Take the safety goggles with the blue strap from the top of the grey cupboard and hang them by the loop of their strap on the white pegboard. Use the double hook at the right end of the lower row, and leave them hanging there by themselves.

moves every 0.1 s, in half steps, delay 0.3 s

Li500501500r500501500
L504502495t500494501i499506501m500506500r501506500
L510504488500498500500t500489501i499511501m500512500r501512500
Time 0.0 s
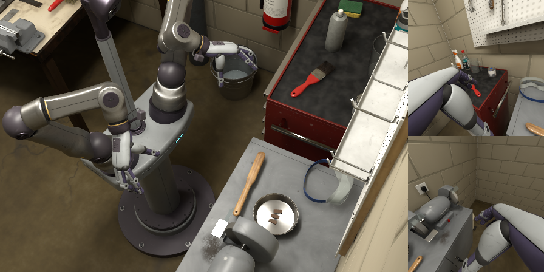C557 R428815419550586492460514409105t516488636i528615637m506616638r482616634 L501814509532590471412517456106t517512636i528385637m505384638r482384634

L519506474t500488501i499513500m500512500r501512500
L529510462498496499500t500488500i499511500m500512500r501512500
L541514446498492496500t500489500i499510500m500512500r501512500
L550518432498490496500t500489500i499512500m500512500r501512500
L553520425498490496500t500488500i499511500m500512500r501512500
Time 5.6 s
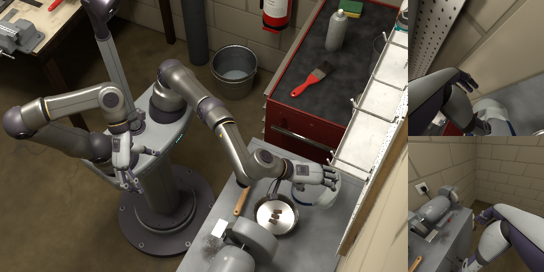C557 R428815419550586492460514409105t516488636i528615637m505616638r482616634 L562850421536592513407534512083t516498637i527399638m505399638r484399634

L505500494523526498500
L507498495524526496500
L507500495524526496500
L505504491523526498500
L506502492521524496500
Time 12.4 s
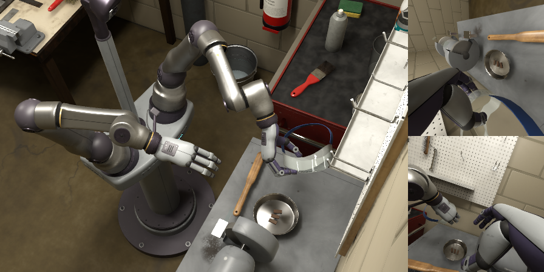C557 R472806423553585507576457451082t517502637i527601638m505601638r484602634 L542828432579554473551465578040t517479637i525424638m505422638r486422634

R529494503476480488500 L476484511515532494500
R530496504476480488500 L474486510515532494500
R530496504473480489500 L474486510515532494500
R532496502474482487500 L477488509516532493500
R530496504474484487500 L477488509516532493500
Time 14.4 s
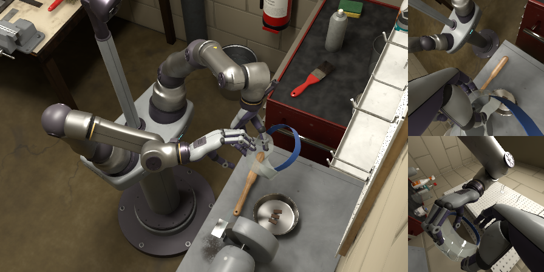C557 R499802425580558487559427535082t517502637i527601638m506601638r484602634 L515817440536568436570435470040t517479637i525424638m506422638r486422634

R500500500497500500500
R501498498493498499500
R504496495487496500500
R506498492484496500500
R516506490484496500500
R524512489487496500500
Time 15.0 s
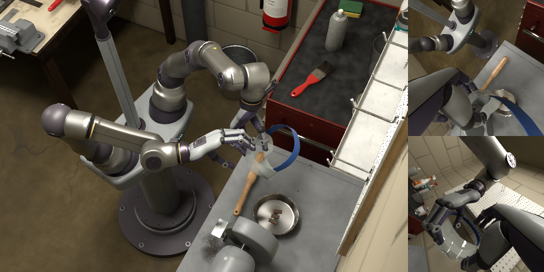C557 R499802425580558486558428537082t517502637i527601638m505601638r484602634 L514817440536568436570435470040t517479637i525424638m505422638r486422634

R533520491493498499500
R535526492496500499500t500503500i500498500m500497500r500498500
R536526493t500509500i499492500m500492500r501492500
R531524494t500512500i499489500m500488500r501488500
R527520496t500512500i499489500m500488500r501488500
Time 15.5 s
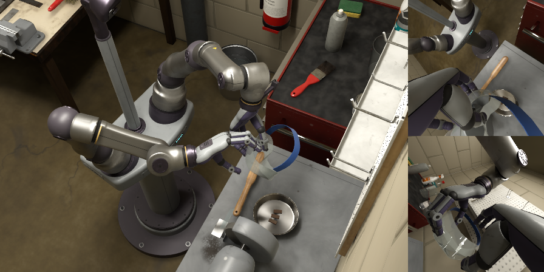C557 R504804423581556482557433547082t517502637i527601638m505601638r484602634 L514817440536568436570435470040t517479637i525424638m506422638r486422634

R519514495t500511500i499489500m500488500r501488500
R514510496t500505500i499488500m500488500r501488500
R510506498t500498500i499492500m500497500r501493500
Rt500501500i500500499m500502500r500498500
Rt501509499i500500499m500502499
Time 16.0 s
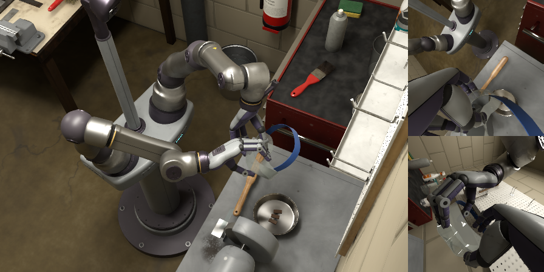C557 R512810421581556481557433548055t517515637i526587638m505586638r485588634 L514817440536568437570435470040t517479637i525424638m505422638r486422634

Rt501511499 L499500502500502500500
Rt501514498i500496499m500497499 Lt497482496i500509498
Rt501514498i500495499
Rr500496499
Rt502517497i499492499m500493499r500496499
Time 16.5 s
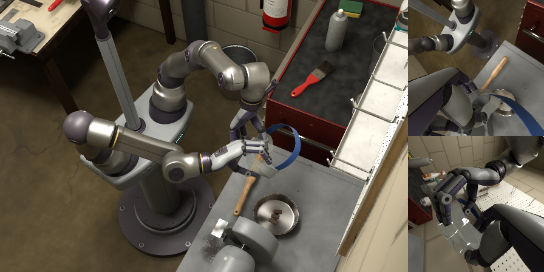C557 R513811421581556481557433548046t516519637i525581637m506583637r485582634 L514817440536568436570435470040t518479637i525424638m506422638r486422634

hold
Rt502518497m500493499
hold
Rm500495499
R502500501 Lt496486498i500507499m500504499r500501500
Lt499495500i500502500m500501500
Lt500501500i500499500m500499500r500499500
Lt500501500i500499500m500499500r500499500
Lt499501500i500498500m500498500r500498500
